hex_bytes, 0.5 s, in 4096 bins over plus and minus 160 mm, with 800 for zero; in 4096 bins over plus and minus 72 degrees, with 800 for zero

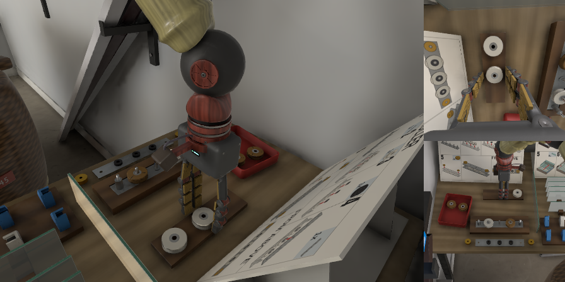R 4 382 330, -1 100 0, -71 0 70, 57. Camera 418, 3 56 83, 100 -5 0

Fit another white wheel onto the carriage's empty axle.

80580C802800800800C2D
